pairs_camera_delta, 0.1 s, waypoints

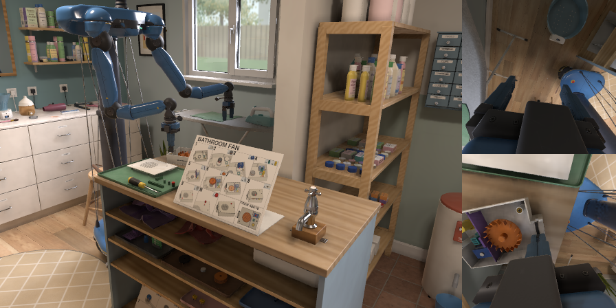R -340 -58 1989, -2 95 30, -95 -11 30, 5. L -22 -264 2562, -2 95 30, -47 26 -84, 94. Base. Camera 639, 2 -95 -30

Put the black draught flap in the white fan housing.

R: position x=-1 y=+21 z=+6 rotation rx=+0.3 ry=+0.3 rz=+0.0 grip=-5 | L: position x=+0 y=+0 z=+0 | base forward=+0 left=+0 turn_left=+0.0
